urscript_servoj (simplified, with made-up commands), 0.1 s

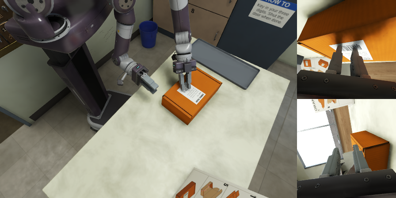R joints -48 72 57 69 72 -85 -73, 394 -136 932, 88 -44 -17, -16 7 -98, 30. L joints -18 71 23 68 -67 -28 27, 529 -60 899, 30 -55 -78, 88 47 0, 22. Torso joints 892. Base. Camera 491 -524 1519, -15 48 -86, 96 29 -1
right: servoj([-0.8337, 1.2506, 0.9912, 1.2093, 1.2609, -1.4856, -1.2765])
right: rq_move(172)
left: servoj([-0.3067, 1.2363, 0.4090, 1.1804, -1.1733, -0.4874, 0.4708])
left: rq_move(195)
set_torso([0.892])
set_base([0.000, 0.000, 0.0000])

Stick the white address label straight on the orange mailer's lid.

right: servoj([-0.8331, 1.2503, 0.9897, 1.2091, 1.2603, -1.4845, -1.2791])
left: servoj([-0.3095, 1.2508, 0.4030, 1.1713, -1.1792, -0.4805, 0.4785])
set_base([0.000, 0.000, -0.0001])
